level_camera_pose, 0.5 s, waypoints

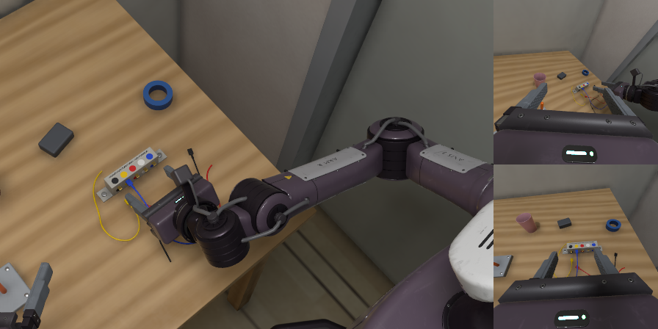R -61 980 422, -54 57 61, 75 0 66, 70. L -238 830 223, 10 37 92, 97 -23 -1, 110. Camera 1919, 9 90 43, 99 -10 0
R485745355446557561575500566070 L440707306510537592597477499110

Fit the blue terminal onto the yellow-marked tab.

done
